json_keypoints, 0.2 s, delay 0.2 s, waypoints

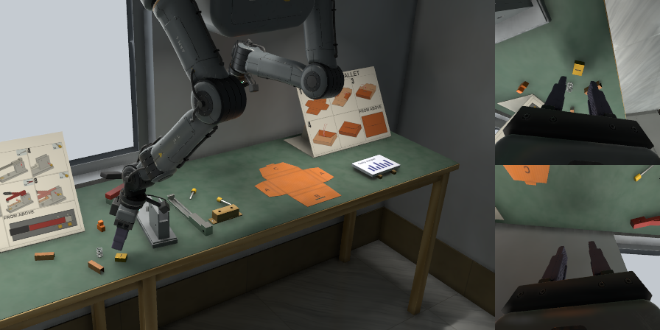R 336 -221 267, 37 -3 -93, -16 98 -9, 42. L 86 338 67, 19 22 -96, -75 66 0, 42. Base. Camera -1145 941 970, 68 -58 -45, -63 -77 4
{"right": {"points": [292.4, -217.9, 379.1, 341.3, -251.7, 270.3, 331.4, -190.3, 264.7]}, "left": {"points": [62.8, 311.7, 181.5, 62.8, 358.8, 66.9, 109.4, 318.0, 66.8]}, "base": [0.0, 0.0, 0.000]}

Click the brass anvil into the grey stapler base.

{"right": {"points": [292.4, -218.1, 379.5, 341.5, -252.0, 270.7, 331.3, -190.2, 265.0]}, "left": {"points": [65.0, 311.9, 139.2, 64.9, 358.9, 24.5, 111.5, 318.1, 24.5]}, "base": [0.0, 0.1, 0.000]}
